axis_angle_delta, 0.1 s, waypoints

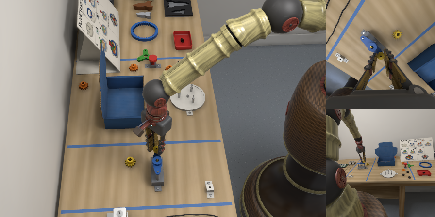R 613 437 909, -1 0 -100, 93 -37 -1, 23. Camera 334 1212 2105, 20 -61 -77, -94 -33 2

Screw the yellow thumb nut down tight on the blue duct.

position: 0.0 0.0 -0.1; rotation: -0.02 -0.01 -1.00 12.7; gripper: 3.3
